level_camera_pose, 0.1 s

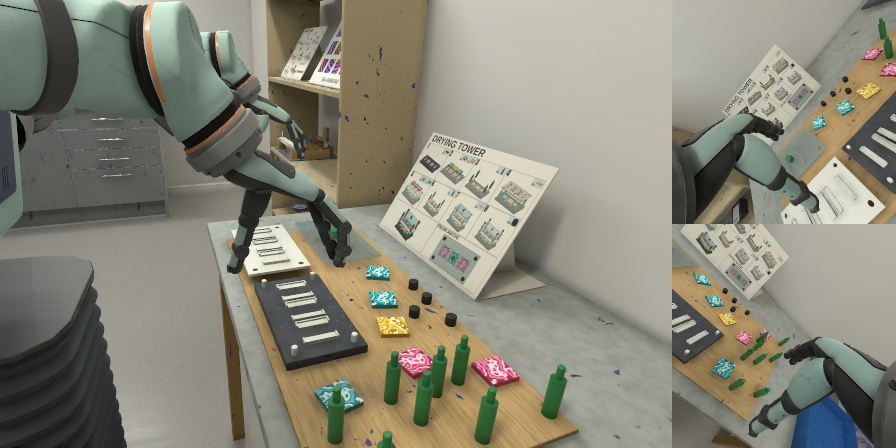R -42 184 370, 0 100 0, 95 0 30, 81, tips 13 -10 103, 18 89 104, 3 90 105. L -111 179 809, 0 100 0, -95 0 -30, 81, tips 13 10 103, 18 -89 104, 3 -90 105. Base. Camera 450, 1 37 93, 100 -3 0
R489546343500600500595500530081t500500500i500500500m500500500 L472545452500600500405500470081t500500500i500500500m500500500 B500500500

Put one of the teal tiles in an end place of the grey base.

R490546343 B549505519
